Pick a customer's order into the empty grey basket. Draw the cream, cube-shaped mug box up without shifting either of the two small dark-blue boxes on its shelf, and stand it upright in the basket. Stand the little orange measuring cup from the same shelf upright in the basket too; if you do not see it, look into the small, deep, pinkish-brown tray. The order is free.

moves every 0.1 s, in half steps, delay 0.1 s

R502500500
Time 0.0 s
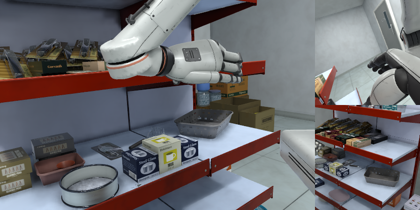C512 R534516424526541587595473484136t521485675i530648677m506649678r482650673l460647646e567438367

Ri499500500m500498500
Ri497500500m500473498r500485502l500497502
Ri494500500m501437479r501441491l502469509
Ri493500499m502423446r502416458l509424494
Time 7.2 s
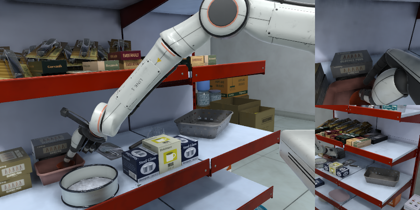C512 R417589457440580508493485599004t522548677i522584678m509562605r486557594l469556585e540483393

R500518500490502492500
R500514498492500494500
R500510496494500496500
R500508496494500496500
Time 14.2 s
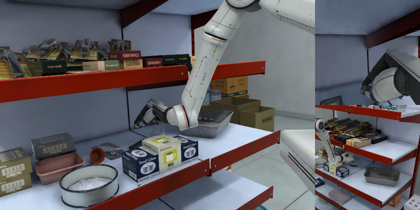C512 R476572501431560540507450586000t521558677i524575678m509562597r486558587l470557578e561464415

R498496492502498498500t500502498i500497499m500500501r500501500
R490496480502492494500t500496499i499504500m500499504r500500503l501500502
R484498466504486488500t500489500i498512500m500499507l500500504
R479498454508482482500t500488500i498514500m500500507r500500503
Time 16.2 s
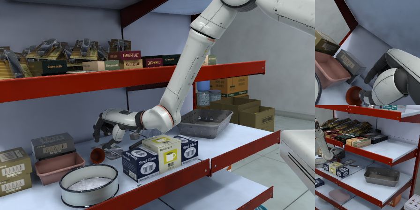C512 R444580465447578534430437534008t521546677i522588678m509562606r486557593l470556584e554465406

hold
R504498500
hold
R496502504498498502500
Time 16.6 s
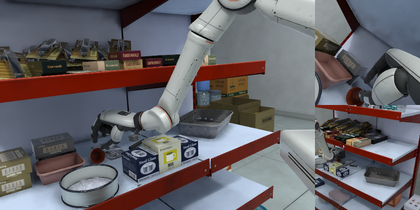C512 R443580465446577534430437533008t521546677i522588678m509562606r486557593l470556584e554466406

R484508508498496504500
R476516512498496504500
R474522516498498504500
R476524518498498504500
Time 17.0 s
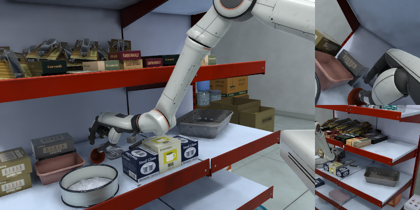C512 R439583468444577531430436532008t521546677i522588678m509562606r486557593l470556584e552471408

R484522516
R490516512
R492512510
R494508506
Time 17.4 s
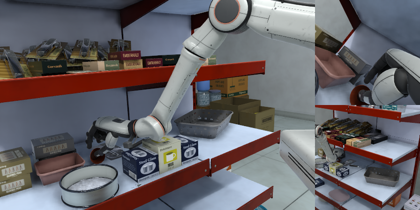C512 R435589471443576530431435532008t521546677i522588678m509562606r486557593l470556584e550479411

hold
hold
Rt500503500i500498500
Rt500506500i500496500
hold
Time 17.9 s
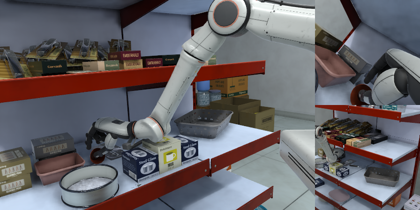C512 R434589472443576530431435532006t521547677i522587678m509562606r486557593l470556584e550480411

Rt500505500i500496500
Rt500505500i501496500
Rt500505500i501496500
Rt500505500i501496500
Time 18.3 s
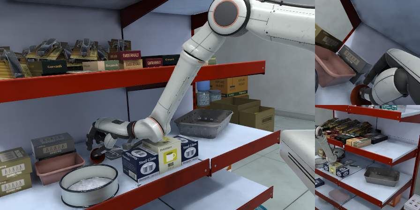C512 R434589472443576531431435532000t521553677i522583678m509562606r486557593l470556584e550480411

Rt500505500i500496500
Ri500495500
Rt500502499i500498499
Rt501505498i501494498m500500498r500500499l500500499
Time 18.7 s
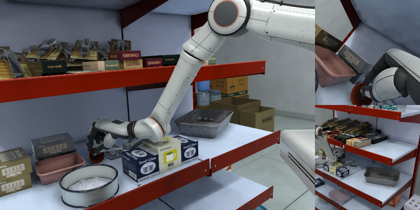C512 R434589472443576531431435532000t521558677i523579679m509562606r486557593l470556584e550480411

Rt501509496i502491496m500499495r500500496l501500496
Rl501501496
Rt500509497i501491497m500500495r500500496l501501496
Rt501509497m500500495r500500496l501501496
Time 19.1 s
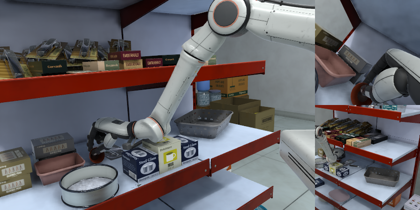C512 R434589472443576530431435532000t522558676i523578678m509561602r486557590l470556581e550480411

Rr500501496
R500498498m500500496r500501496l500501497
Rm500500496r500501496l500501497
hold
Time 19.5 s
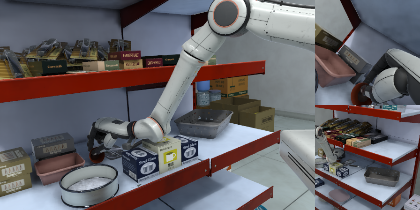C512 R434589472443576530431435532000t521558676i523578678m509561596r486558585l470558577e550480411

Rm500500496r500501496l500501497
hold
R502492498m500501497r499502498l500501498
R502482498
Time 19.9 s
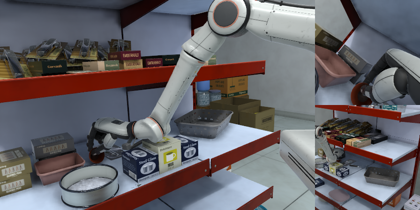C512 R434589472443576530431435532000t521558676i523578678m509562591r486559581l469559573e550480411

R502472498m500502498r499502499
R502466500
R500460500
R502458500
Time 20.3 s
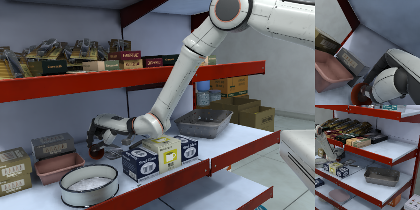C512 R434583472443576531431435532000t521558676i523578678m509564590r485560580l469559573e551475410

R502460498
R502462498
R502474498
R500486500
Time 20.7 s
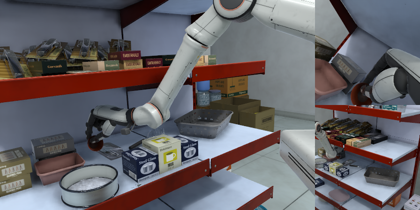C512 R434576471443576531431435532000t521558676i523578678m509564589r485560580l469559573e553470409

hold
hold
hold
R512496504
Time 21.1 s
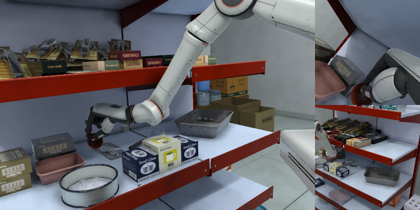C512 R434575472443576531431435532000t521558676i523578678m509564589r485560580l469559573e553469409

R524494510498504502500
R542496521496508504500
R558502531494510506500
R577506541492512506500i502490497r500501499
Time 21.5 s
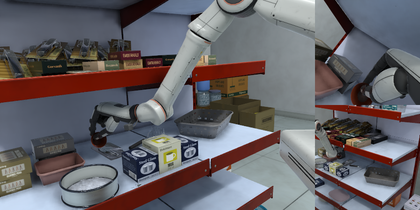C512 R441574475443576531433435536000t521558676i523578678m509564589r485560580l469559573e556467411

R589508549490514506500
R593508551490516508500t501510497
R595506555490516508500
R593504555490516508500
